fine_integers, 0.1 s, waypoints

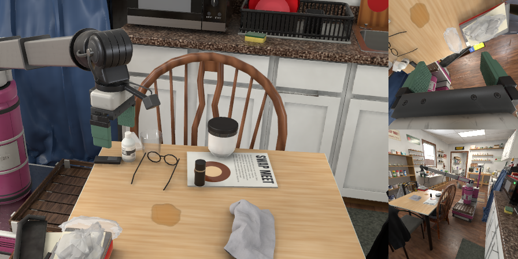R 767 -756 1064, 0 0 -100, -17 -99 0, 94. Camera 1086 -1605 1533, -15 88 -46, 98 18 3
76677,-75617,106415,-31269,2632,11,9400

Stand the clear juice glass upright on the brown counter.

76796,-74547,104223,-31087,4201,3,9400
